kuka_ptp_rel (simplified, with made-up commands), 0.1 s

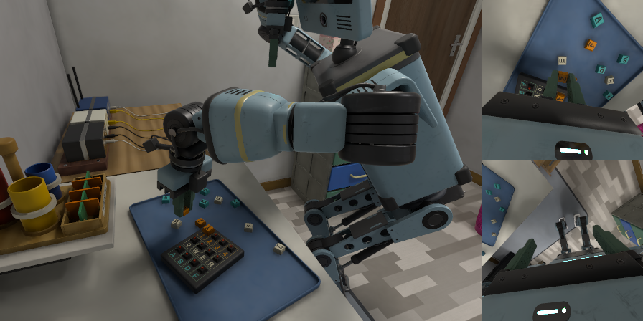R joints 153 2 -65 87 120 -114 98, 364 36 325, 0 0 -100, 0 -100 0, 110. L joints -5 114 35 99 107 -69 -5, 527 446 67, 15 -7 -99, -46 -89 -1, 19. Torso joints 270. Base. Camera 341 932 467, 11 -87 -48, -99 -14 2

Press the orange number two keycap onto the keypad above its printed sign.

L: PTP_REL {A1 4.05, A2 -5.06, A3 -1.16, A4 2.73, A5 -2.49, A6 -3.77, A7 -2.21}
L: GRIP(12.5)
